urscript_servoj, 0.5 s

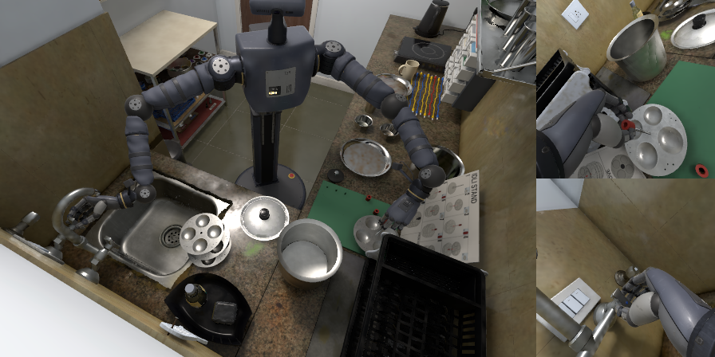R joints 60 78 -95 75 -12 -79 -152, 482 -786 247, 76 -65 0, -63 -75 20, 15, tips 17 33 124, 22 63 126, 4 62 125, -12 60 121, -28 59 110. L joints 79 30 -80 41 112 -65 -60, 704 232 162, 0 0 -100, -46 89 0, 16, tips 15 -31 125, 24 -62 125, 6 -62 126, -10 -40 65, -22 -39 58. Torso joints 771. Base. Camera 1012 -303 1028, -56 16 -81, 26 96 1
servoj([1.0539, 1.3695, -1.6604, 1.3055, -0.2179, -1.3859, -2.6608]) # right
rq_move(216) # right
set_thumb([0.017, 0.033, 0.124]) # right
set_index([0.022, 0.063, 0.126]) # right
set_middle([0.004, 0.062, 0.125]) # right
set_ring([-0.012, 0.060, 0.121]) # right
set_little([-0.028, 0.059, 0.110]) # right
servoj([1.3864, 0.5190, -1.3952, 0.7161, 1.9550, -1.1292, -1.0451]) # left
rq_move(212) # left
set_thumb([0.015, -0.031, 0.125]) # left
set_index([0.024, -0.062, 0.125]) # left
set_middle([0.006, -0.062, 0.126]) # left
set_ring([-0.010, -0.040, 0.065]) # left
set_little([-0.022, -0.039, 0.058]) # left
set_torso([0.771])
set_base([0.000, 0.000, 0.0000])

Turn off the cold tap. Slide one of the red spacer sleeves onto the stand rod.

servoj([1.0543, 1.3655, -1.6613, 1.2998, -0.2220, -1.3850, -2.6659]) # right
rq_move(207) # right
set_thumb([0.017, 0.030, 0.124]) # right
set_index([0.022, 0.065, 0.126]) # right
set_middle([0.004, 0.064, 0.125]) # right
set_ring([-0.012, 0.062, 0.121]) # right
set_little([-0.028, 0.061, 0.110]) # right
servoj([1.3655, 0.5152, -1.3879, 0.7035, 1.9535, -1.1193, -1.0638]) # left
rq_move(218) # left
set_thumb([0.014, -0.033, 0.124]) # left
set_middle([0.006, -0.060, 0.125]) # left
set_little([-0.021, -0.039, 0.059]) # left
